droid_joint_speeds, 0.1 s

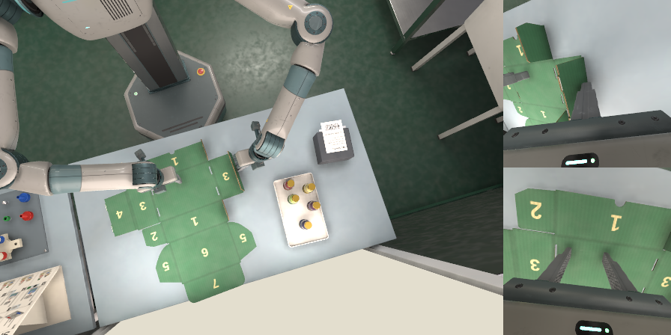R joints 82 20 -107 93 -99 71 -104, 591 -54 15, 1 0 -100, 0 100 0, 72. L joints 76 46 -97 90 -80 58 -143, 626 217 35, 0 -40 -92, 1 92 -40, 0. Torso joints 739. Base. Camera 798 203 1132, -14 5 -99, 34 94 0

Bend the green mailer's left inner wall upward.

[0.00, 0.00, 0.00, 0.00, 0.00, 0.00, 0.00, 0.43, 0.15, -0.04, 0.05, 0.13, 0.03, 0.15, 0.21, 0.88, -0.001, 0.000, 0.000, 0.00]
